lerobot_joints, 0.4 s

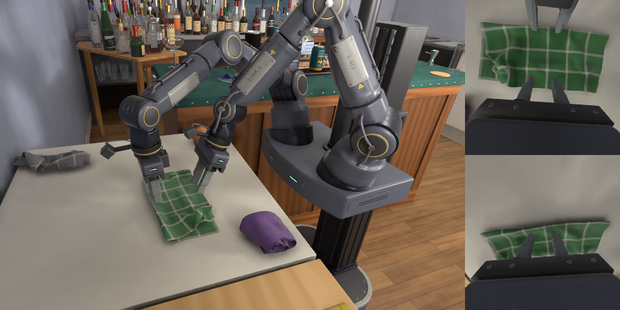R joints -24 70 -1 47 -16 75 30, 592 31 823, -7 0 -100, 0 -100 0, 36. L joints -49 46 -27 111 -31 18 57, 477 30 821, 39 0 -92, 1 -100 0, 37. Torso joints 443. Base. Camera 685 681 1301, -37 -79 -49, -91 40 4
{"right_j1.pos": -23.8, "right_j2.pos": 70.2, "right_j3.pos": -1.1, "right_j4.pos": 47.4, "right_j5.pos": -16.2, "right_j6.pos": 74.9, "right_j7.pos": 29.8, "right_grip.pos": 33, "left_j1.pos": -48.6, "left_j2.pos": 45.8, "left_j3.pos": -26.7, "left_j4.pos": 110.6, "left_j5.pos": -31.4, "left_j6.pos": 18.3, "left_j7.pos": 56.5, "left_grip.pos": 33, "t1.pos": 443.4, "forward.pos": 0.0, "left.pos": 0.0, "turn_left.pos": 0.0}

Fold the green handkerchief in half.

{"right_j1.pos": -23.4, "right_j2.pos": 71.0, "right_j3.pos": -1.2, "right_j4.pos": 47.9, "right_j5.pos": -16.3, "right_j6.pos": 73.5, "right_j7.pos": 29.7, "right_grip.pos": 33, "left_j1.pos": -48.6, "left_j2.pos": 47.4, "left_j3.pos": -27.2, "left_j4.pos": 110.7, "left_j5.pos": -31.5, "left_j6.pos": 16.6, "left_j7.pos": 57.1, "left_grip.pos": 33, "t1.pos": 443.3, "forward.pos": 0.0, "left.pos": 0.0, "turn_left.pos": 0.0}
